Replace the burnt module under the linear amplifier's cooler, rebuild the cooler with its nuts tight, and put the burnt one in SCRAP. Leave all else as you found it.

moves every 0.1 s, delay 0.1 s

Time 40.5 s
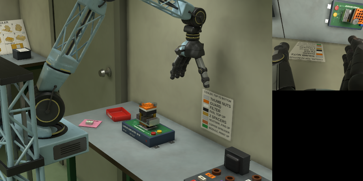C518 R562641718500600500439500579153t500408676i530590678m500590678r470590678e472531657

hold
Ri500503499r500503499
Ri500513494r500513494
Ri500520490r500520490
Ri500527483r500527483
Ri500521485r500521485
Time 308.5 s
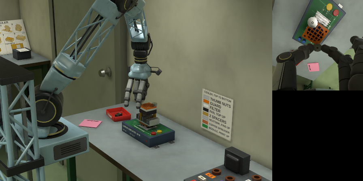C518 R506674745500600500458500409018t500478675i530595676m500519677r470595676e487539652

R499508500e503503503
R500505500
hold
hold
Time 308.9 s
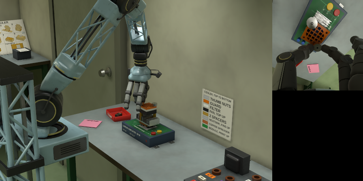C518 R506676745500600500458500409018t500478675i530595676m500519677r470595676e487540653

R499501500500512500500
R499500500500525500500
R499500500500536500500
R499500500501543500500
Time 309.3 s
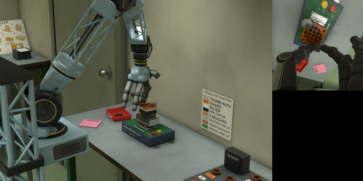C518 R506676745500600500437500422018t500478675i530595676m500519677r470595676e485539654

R499500500501547500500
R499500500500548500500
R499500500500548500500
R499500500500547500500
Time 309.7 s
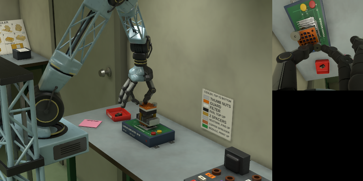C518 R506676746500600500400500491018t500477675i530595676m500519677r470595676e475534661

R499500500500547500500
R499500500500548501500
R499500500500548501500
R499500500500547500500
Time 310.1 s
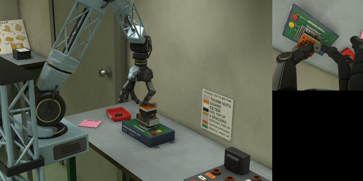C518 R507676746500600500419500559018t500477675i530595676m500518677r470595676e468532666

R498500500500547500500
R498500500500547500500
R498500500500546501500
R498500500500545501500
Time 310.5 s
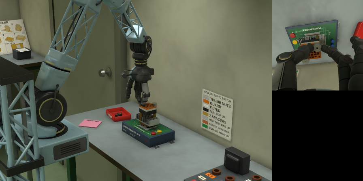C518 R507676746500600500476500597018t500477675i530595676m500518677r470595676e463530670

R498500500500545500500
R498500500500546500500
R498500500500546500500
R498500501500545500500
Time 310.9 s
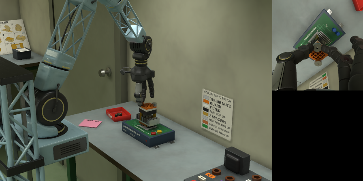C518 R507676745500600500544500590018t500477675i530595676m500519677r470595676e458530674

R498500501500545500500
R498500501500545501500
R498500501501546501500
R498500501501546500500
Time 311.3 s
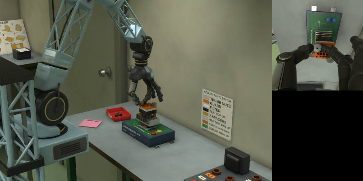C518 R507676745500600500591500542018t500478675i530595676m500519677r470595676e453529678

R498500501500545500500
R499501501500545500500
R499500501500545500500
R499500501500545500500
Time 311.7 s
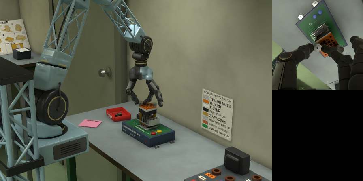C518 R507676745500600500599500483018t500478675i530595676m500519678r470595676e450529680

R499501501500546501500
R499500501500546501500
R499501501500545500500
R499501501500545500500
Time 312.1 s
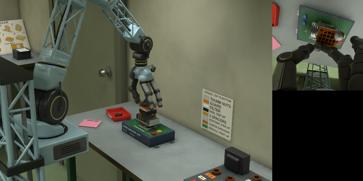C518 R507676745500600500559500419018t500478675i530595676m500519678r470595676e444530685

R499500501500546500500
R500501500500546500500
R500501500500545500500
R500501500500545501500t500512496m500482493
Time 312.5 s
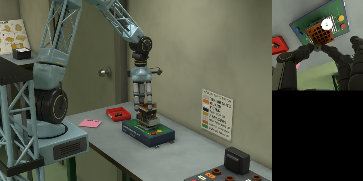C518 R506676745500600500494500400018t500478675i530595676m500519678r470595676e439530689

R500501500500546501500t500504499m500494498
R500501500500546500500t500499500m500501500
R499501500500531500500
R499501499500512500500
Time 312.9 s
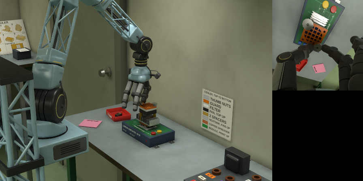C518 R506676746500600500440500420021t500476676i530595676m500521678r470595676e435531693

Rt500499500m500501500
Rt500498500m500503500
R500500500t500495500i500510495m500506500r500510495
Rt500494500i500519490r500517491
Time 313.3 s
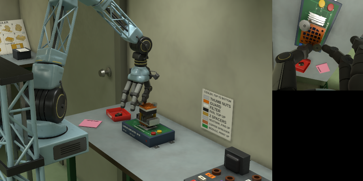C518 R506676745500600500436500423027t500474676i530597675m500524678r470597675e434532694

Ri500520488r500517490
R500500500500498500500t500498500i500514490r500516490
R500500500500488500500i500510492r500513491
R501499500500475500500t500501500i500511491r500510492
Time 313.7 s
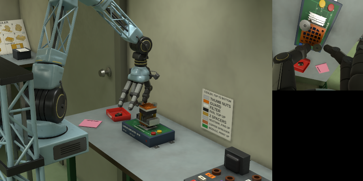C518 R506676746500600500443500418034t500470676i530615665m500527678r470619662e435532693

R501499499500464500500
R500500500500457500500
R500500500500454499500r500504497
R501500500500454499500
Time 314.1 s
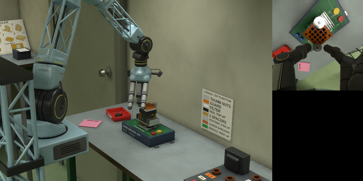C518 R506676745500600500501500400034t500470676i530625657m500527678r470623659e439530689

R500499500500455500500r500502498
R500499500500456500500
R500500500500456500500
R500500500500455500500
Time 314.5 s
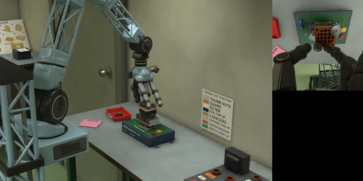C518 R507676745500600500564500423034t500470676i530625657m500527678r470625657e444530685

R501500500500455500500
R500499500500455500500
R500500500500455500500
R500500500500456500500e514500489
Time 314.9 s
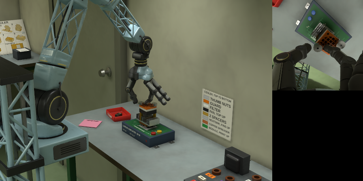C518 R507676746500600500596500473034t500470676i530625657m500527678r470625657e447529682

R500500500500456500500
R501499500500455500500
R500500500500455500500
R500500500500456500500
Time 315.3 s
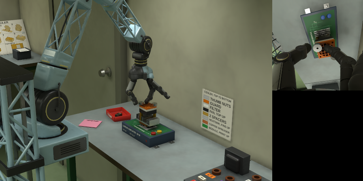C518 R507676746500600500592500540034t500470676i530625657m500527678r470625657e453529678

R500500500500456500500
R500500500500455500500
R500500500500455500500
R500500499500455500500
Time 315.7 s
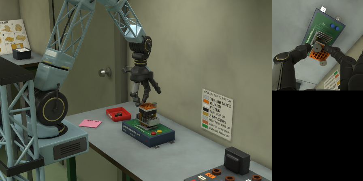C518 R507676746500600500538500593034t500470676i530625657m500527678r470625657e458530673

R500500499500455500500
R500500500499456500500
R500500500499456500500
R500500500500454500500
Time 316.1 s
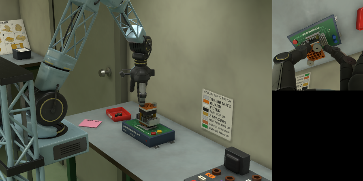C518 R507676746500600500479500598034t500470676i530625657m500527678r470625657e462530671

R500500499500453500500
R500500500500453500500
R500500500500454500500
R500500500500454500500
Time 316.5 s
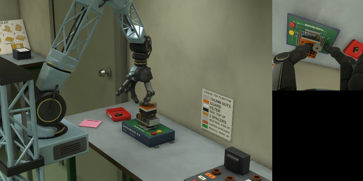C518 R507676746500600500420500560034t500470676i530625657m500527678r470625657e467531667

R500500499500453500500
R500500499500453500500
R500500500500453500500
R500500500500453500500
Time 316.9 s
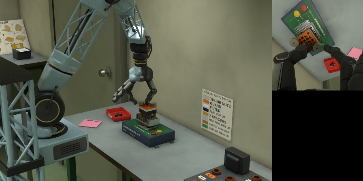C518 R507676745500600500401500483034t500470676i530625657m500527678r470625657e475534660

R500500500500454500500
R500500500500456500500t500502500m500498500
R500500500500463500500t500506500m500494500
R500500500500474500500t500509500m500495500
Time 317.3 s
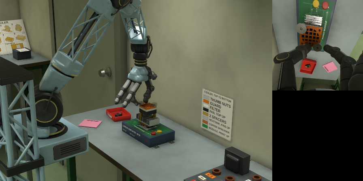C518 R507676745500600500432500427030t500472676i530625657m500525678r470625657e483537655

R500500500500487500500t500505500m500495500
R500500499500500500500t500505500m500495500
R499500500500514500500t500501500m500498500
R499499500500526500500t500506498i500498502m500492497r500497502
